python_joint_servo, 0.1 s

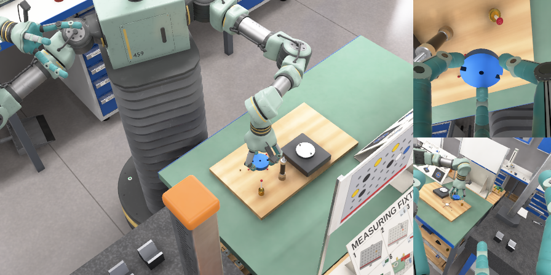R joints 52 59 42 142 -93 102 -79, 266 -256 483, 65 75 -7, 74 -65 -17, 142, tips 0 -82 147, 71 41 147, -71 41 147. L joints 80 34 -73 86 -143 125 -53, 557 206 106, 0 0 -100, 52 -86 0, 50, tips 0 32 146, 29 -17 146, -29 -17 147. Torso joints 398. Base. Camera 1440 -166 1370, -62 15 -77, 31 95 -7
right.servo_j([0.914, 1.032, 0.729, 2.486, -1.631, 1.786, -1.371])
right.gripper.move(0.142)
right.move_thumb(0.000, -0.082, 0.147)
right.move_index(0.071, 0.041, 0.147)
right.move_middle(-0.071, 0.041, 0.147)
left.servo_j([1.401, 0.600, -1.274, 1.508, -2.492, 2.189, -0.925])
left.gripper.move(0.050)
left.move_thumb(0.000, 0.032, 0.146)
left.move_index(0.029, -0.017, 0.146)
left.move_middle(-0.029, -0.017, 0.147)
torso.move(0.398)
base.move(0.000, 0.000, 0.000)

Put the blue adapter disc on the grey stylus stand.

right.servo_j([0.917, 1.035, 0.726, 2.484, -1.630, 1.784, -1.370])
left.servo_j([1.448, 0.614, -1.265, 1.512, -2.493, 2.250, -0.732])
left.gripper.move(0.035)
left.move_thumb(0.000, 0.016, 0.141)
left.move_index(0.010, -0.005, 0.138)
left.move_middle(-0.010, -0.005, 0.138)
torso.move(0.397)
